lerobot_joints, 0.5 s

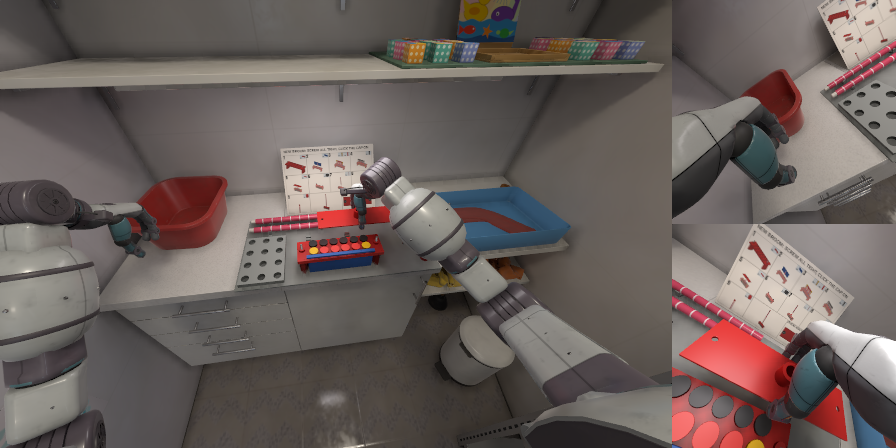R joints 46 31 -33 104 26 -88 36, 734 -182 1022, 0 -1 -100, 100 -1 0, 84, tips 21 6 154, 30 110 155, 6 111 155. L joints 29 29 15 113 33 -102 -2, 616 459 1092, -1 0 -100, -100 1 1, 43, tips 21 -26 153, 30 -89 155, 6 -90 154. Torso joints 564. Base. Head -8 42. Camera 116 -12 1551, 74 -10 -67, -14 -99 0
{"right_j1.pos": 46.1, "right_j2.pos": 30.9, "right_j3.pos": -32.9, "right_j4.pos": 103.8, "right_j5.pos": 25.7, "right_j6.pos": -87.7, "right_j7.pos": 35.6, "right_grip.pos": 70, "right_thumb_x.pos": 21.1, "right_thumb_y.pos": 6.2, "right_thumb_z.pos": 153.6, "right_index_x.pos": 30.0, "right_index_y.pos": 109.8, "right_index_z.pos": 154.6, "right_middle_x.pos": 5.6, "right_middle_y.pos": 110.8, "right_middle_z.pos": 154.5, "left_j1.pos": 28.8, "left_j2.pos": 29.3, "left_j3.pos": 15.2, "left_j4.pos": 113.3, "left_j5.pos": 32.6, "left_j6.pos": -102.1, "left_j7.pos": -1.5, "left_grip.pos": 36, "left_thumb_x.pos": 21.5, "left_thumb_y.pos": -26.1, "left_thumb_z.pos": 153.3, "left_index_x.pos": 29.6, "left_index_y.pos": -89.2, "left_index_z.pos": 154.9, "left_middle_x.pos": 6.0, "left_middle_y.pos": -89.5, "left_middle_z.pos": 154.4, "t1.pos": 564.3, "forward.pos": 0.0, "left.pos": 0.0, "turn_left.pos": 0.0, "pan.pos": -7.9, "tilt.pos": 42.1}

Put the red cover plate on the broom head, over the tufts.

{"right_j1.pos": 42.1, "right_j2.pos": 27.8, "right_j3.pos": -36.7, "right_j4.pos": 114.4, "right_j5.pos": 20.2, "right_j6.pos": -95.0, "right_j7.pos": 42.5, "right_grip.pos": 58, "right_thumb_x.pos": 23.3, "right_thumb_y.pos": 43.7, "right_thumb_z.pos": 149.5, "right_index_x.pos": 29.6, "right_index_y.pos": 85.2, "right_index_z.pos": 152.8, "right_middle_x.pos": 5.8, "right_middle_y.pos": 98.8, "right_middle_z.pos": 153.5, "left_j1.pos": 28.9, "left_j2.pos": 29.3, "left_j3.pos": 15.2, "left_j4.pos": 113.3, "left_j5.pos": 32.6, "left_j6.pos": -102.1, "left_j7.pos": -1.5, "left_grip.pos": 36, "left_thumb_x.pos": 21.6, "left_thumb_y.pos": -26.0, "left_thumb_z.pos": 153.3, "left_index_x.pos": 29.6, "left_index_y.pos": -89.4, "left_index_z.pos": 155.0, "left_middle_x.pos": 6.0, "left_middle_y.pos": -89.5, "left_middle_z.pos": 154.5, "t1.pos": 564.4, "forward.pos": -0.1, "left.pos": 0.0, "turn_left.pos": 0.0, "pan.pos": -7.9, "tilt.pos": 42.1}
